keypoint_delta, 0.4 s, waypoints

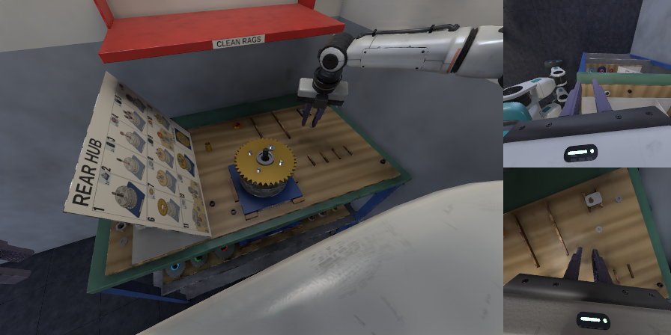R 205 413 532, 5 96 28, 98 0 -18, 24. L -405 356 64, 9 99 5, -49 0 87, 27. Base. Head -24 52. Camera 500, 0 79 62, 100 0 0

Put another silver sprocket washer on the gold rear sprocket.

R538533561494499508512498505 L500500500 B500500500 E500500
